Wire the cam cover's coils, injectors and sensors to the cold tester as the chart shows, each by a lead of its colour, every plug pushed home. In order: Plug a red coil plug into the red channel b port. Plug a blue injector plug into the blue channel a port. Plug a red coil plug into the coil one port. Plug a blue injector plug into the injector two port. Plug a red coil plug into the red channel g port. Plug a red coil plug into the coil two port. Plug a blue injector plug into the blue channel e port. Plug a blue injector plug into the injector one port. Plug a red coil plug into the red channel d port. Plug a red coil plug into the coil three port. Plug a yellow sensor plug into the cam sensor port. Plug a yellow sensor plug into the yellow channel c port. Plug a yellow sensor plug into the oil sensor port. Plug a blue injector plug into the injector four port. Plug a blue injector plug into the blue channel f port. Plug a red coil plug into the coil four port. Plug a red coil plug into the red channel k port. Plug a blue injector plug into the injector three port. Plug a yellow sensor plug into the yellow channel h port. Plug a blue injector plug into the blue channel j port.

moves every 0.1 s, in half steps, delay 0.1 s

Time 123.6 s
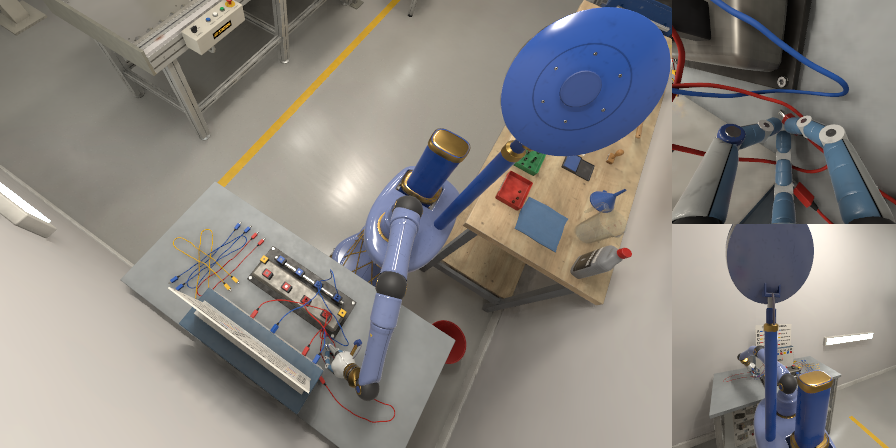C567 R521819251457580541540558429006t500488646i510505646m490505646e562735297

hold
Rt500497500i504503501m497502500
R502500502t500492500i510507501m492505500
Rt500492500i512508501
R504502502i512509501
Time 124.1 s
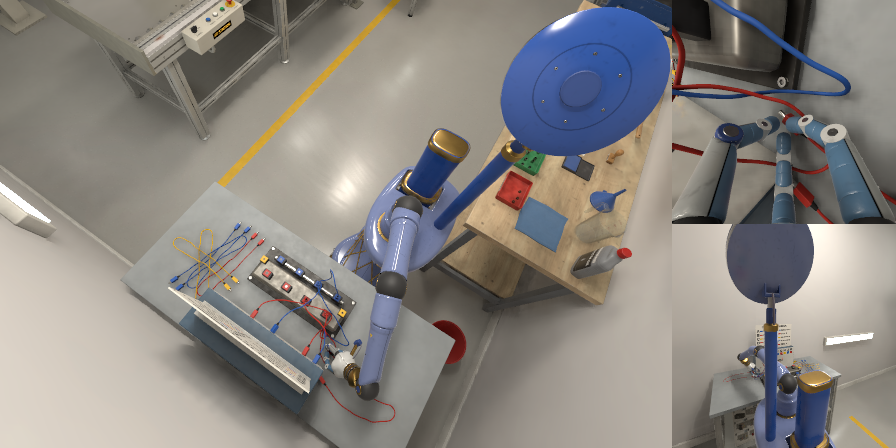C567 R521819251457580541540558429013t500484646i511506645m487507646e562735297

Ri510509502
R502506502i507509502
R500508502i503503501
R500510500i500500501
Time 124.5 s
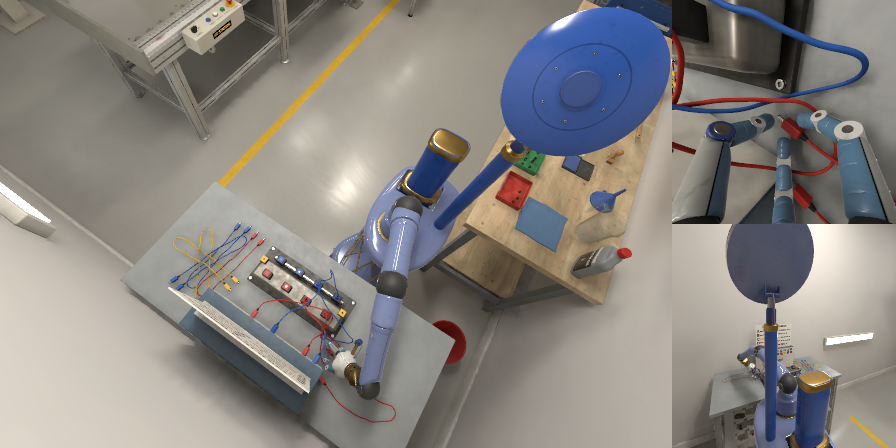C567 R522819251457580541540558429030t500479647i523514646m482510646e562735297

R500514498i499499501
R500514500i498499501
R498514502
Ri500503502
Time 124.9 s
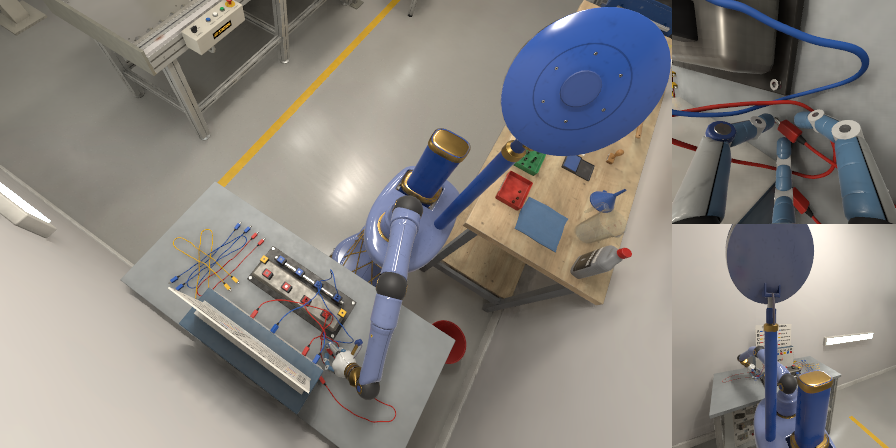C567 R522821251457580541540558429027t500479647i520509646m482510646e562736297

Ri501506502
Ri502507503
Ri502508503
Rt500503500i500505502m502499500
Rt500505500i497502501m504498500
hold
